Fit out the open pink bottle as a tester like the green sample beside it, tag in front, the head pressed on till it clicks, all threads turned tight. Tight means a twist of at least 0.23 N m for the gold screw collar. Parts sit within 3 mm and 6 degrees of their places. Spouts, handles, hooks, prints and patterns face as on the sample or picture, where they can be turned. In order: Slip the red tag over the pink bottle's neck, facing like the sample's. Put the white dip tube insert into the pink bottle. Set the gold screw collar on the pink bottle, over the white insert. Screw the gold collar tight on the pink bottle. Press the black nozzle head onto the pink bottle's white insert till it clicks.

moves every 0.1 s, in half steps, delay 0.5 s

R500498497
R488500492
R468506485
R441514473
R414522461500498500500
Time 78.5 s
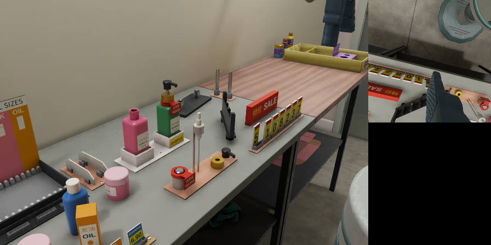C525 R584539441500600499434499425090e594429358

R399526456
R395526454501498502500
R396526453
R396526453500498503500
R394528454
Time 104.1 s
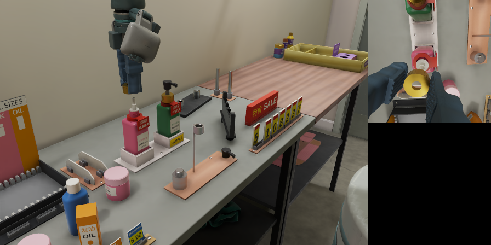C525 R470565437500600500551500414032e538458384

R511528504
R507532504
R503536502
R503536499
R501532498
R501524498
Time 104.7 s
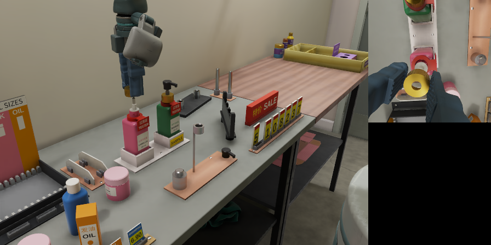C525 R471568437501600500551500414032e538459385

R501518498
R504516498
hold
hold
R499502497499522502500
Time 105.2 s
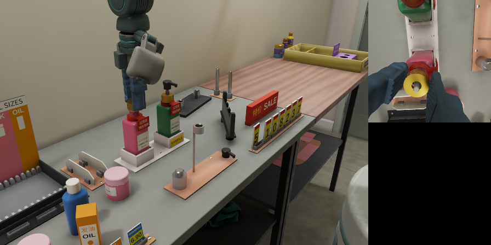C525 R472578438500600500551500414032e535463387

R496502495499548502500
R492502494500576500500
R490502494500596500500
R487502495501608502500
R486502499502610502500
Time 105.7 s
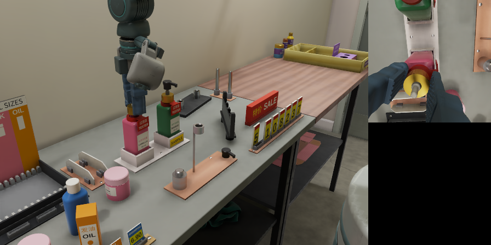C525 R472580438500600500550500413031e535463387

R486502502500610502500
R487502505501610502500
R489502509501610502500
R491502511501610501500
R492502514502610501500
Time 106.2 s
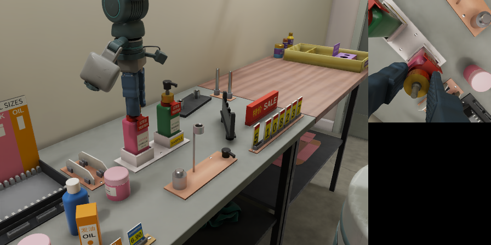C525 R469580436501600500476500403031e533465387

R495502515501610503500
R498502516501610502500
R501502518500610502500
R504502518500610502500
R508502516501610502500
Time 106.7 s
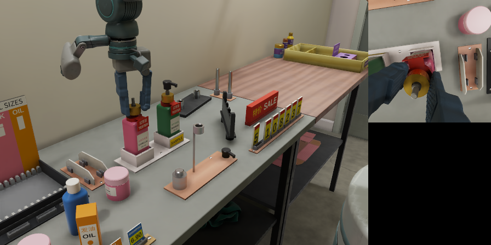C525 R465580438501600499403500474031e531468388

R511502515500610500500
R515502514500610500500
R517502511502610501500
R518502509502606501500
R515502504500588500500
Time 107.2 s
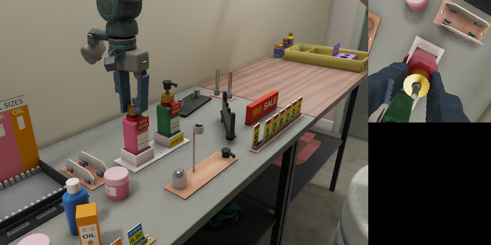C525 R465580442500600499424500565031e531470390

R512502503500566500515
R508502502502538500500
hold
hold
hold
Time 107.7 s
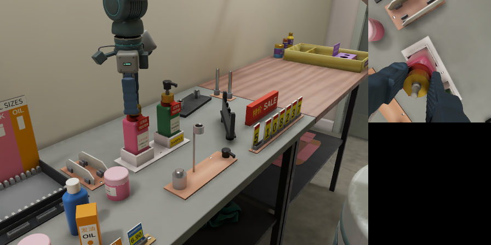C525 R467580445500600500505500600031e532469392

hold
hold
R500496502500484500500
R499496502500462500500
R494498499500430500500
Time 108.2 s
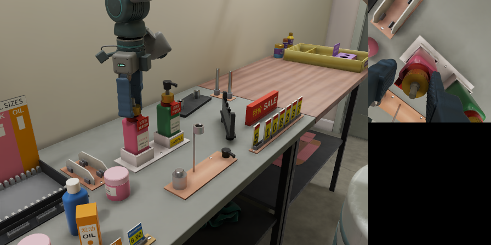C525 R468581445500600500522500598047e533469391

R489498495500404500500
R486496492500390500500
R486496489500386500500
R490498484502386501500
R492498484502388501500
R495496483501388499500
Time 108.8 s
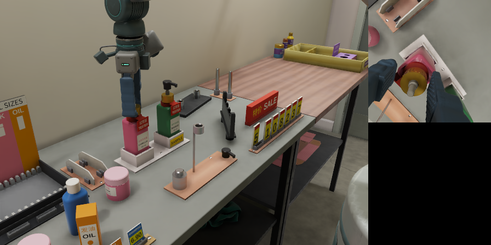C525 R467581445500600500487500599047e532470392

R499496482502388499500
R500496481500386500500
R504496481500388500500
R507496482500388500500
R511498482500388500500
